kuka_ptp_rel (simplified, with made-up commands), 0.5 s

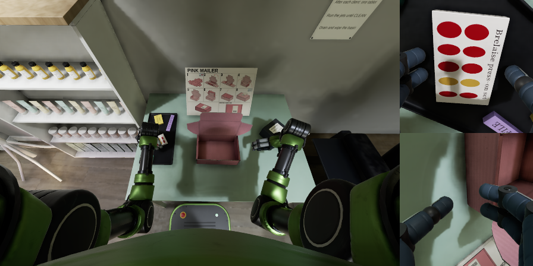R joints 26 2 109 1 -107 -115, 442 -301 107, 6 63 -77, -3 77 63, 28, tips 0 -23 145, 12 22 146, -12 22 146. L joints 1 0 99 -19 -64 -149, 522 261 30, -1 0 -100, 88 48 0, 84, tips 0 51 146, 12 -50 146, -12 -49 146. Torso joints 672. Base. Head 0 60. Camera 100 0 861, 50 0 -87, 0 -100 0

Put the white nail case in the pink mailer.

R: PTP_REL {A1 -0.04, A2 0.06, A3 -0.08, A4 -0.02, A5 -0.01, A6 0.04}
R: GRIP(27.5)
L: PTP_REL {A1 0.00, A2 0.06, A3 -0.74, A4 -0.11, A5 0.61, A6 0.25}
L: GRIP(79.0)
L: SET_thumb({thumb_x 0.0, thumb_y -3.2, thumb_z -1.0})
L: SET_index({index_x 0.0, index_y 4.0, index_z 0.1})
L: SET_middle({middle_x 0.0, middle_y 4.6, middle_z 0.1})
